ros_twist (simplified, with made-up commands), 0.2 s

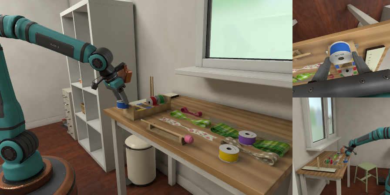R 501 -323 101, 40 0 -91, 0 100 0, 57. Base. Camera 47 -1119 354, 58 77 -26, 79 -61 -4

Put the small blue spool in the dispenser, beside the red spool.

twist: {linear: {x: 0.054, y: 0.000, z: 0.042}, angular: {x: 0.00, y: 0.00, z: 0.00}}
gripper: {position: 0.055}
cmd_vel: {linear: {x: 0.000, y: 0.000}, angular: {z: 0.00}}
